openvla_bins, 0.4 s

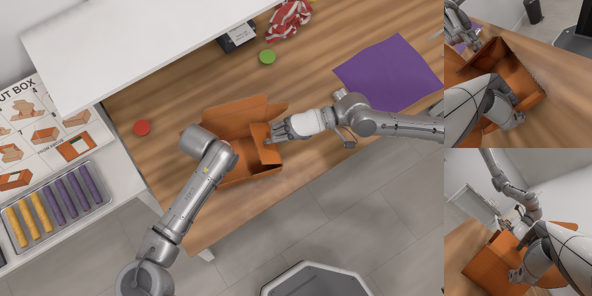R 153 -20 1099, -60 29 74, -76 7 -64, 30, tips 13 18 134, 16 81 136, 7 47 80, -11 43 72. L -34 54 1146, -37 34 87, -89 15 -44, 0, tips 16 -38 134, 18 -59 134, 7 -48 68, -11 -46 61. Base. Camera 1136, -3 -32 -95

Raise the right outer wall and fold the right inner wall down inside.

118 136 141 137 178 111 75 128 128 128 128 128 128 128 128 128 128 128 128 128 128 128 128 128 128 0 128 128 128 128 128 128 128 128 128 128 128 128 128 128 128
